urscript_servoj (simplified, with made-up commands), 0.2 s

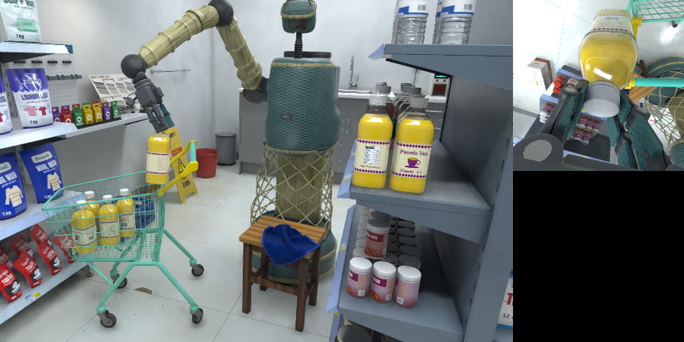R joints 135 0 -17 79 -143 75 48, 846 -268 953, -10 44 -89, -98 -22 0, 39. Torso joints 491. Base. Camera 1953 557 1195, -89 -36 -29, -38 92 2
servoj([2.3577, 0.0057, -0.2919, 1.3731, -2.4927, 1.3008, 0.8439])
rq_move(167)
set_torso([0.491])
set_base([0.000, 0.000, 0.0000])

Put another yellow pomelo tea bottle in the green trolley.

servoj([2.3339, -0.0297, -0.4068, 1.3721, -2.4988, 1.2983, 0.7295])
rq_move(187)
set_base([0.000, 0.000, 0.0001])
